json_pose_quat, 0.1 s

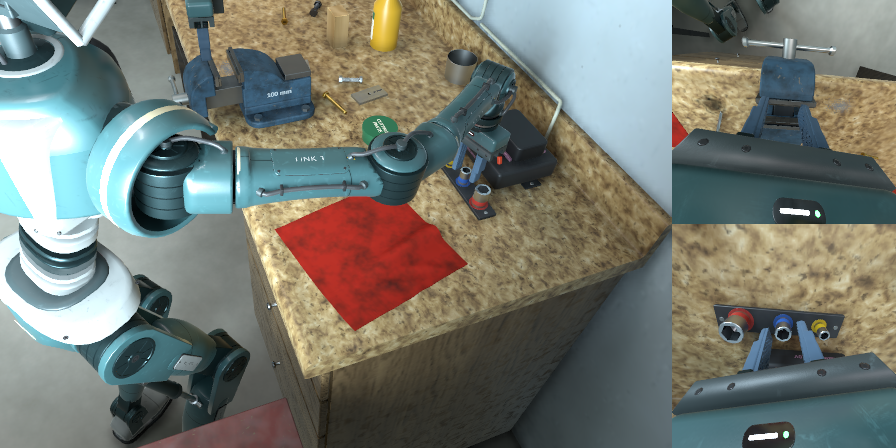R 577 -454 411, 0 0 -100, 25 97 0, 36. L 411 85 547, -1 0 -100, 65 76 0, 42. Base. Camera -266 -705 1180, 55 36 -75, 59 -80 5
{"right": {"position": [0.577, -0.454, 0.411], "rotation": [0.001, 0.128, 0.992, -0.001], "gripper": 0.036}, "left": {"position": [0.411, 0.085, 0.547], "rotation": [0.005, -0.348, -0.938, 0.000], "gripper": 0.042}, "base": [0.000, 0.000, 0.000]}

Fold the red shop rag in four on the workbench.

{"right": {"position": [0.577, -0.446, 0.438], "rotation": [0.001, 0.078, 0.997, -0.001], "gripper": 0.032}, "left": {"position": [0.453, 0.068, 0.544], "rotation": [0.004, -0.475, -0.880, 0.001], "gripper": 0.032}}
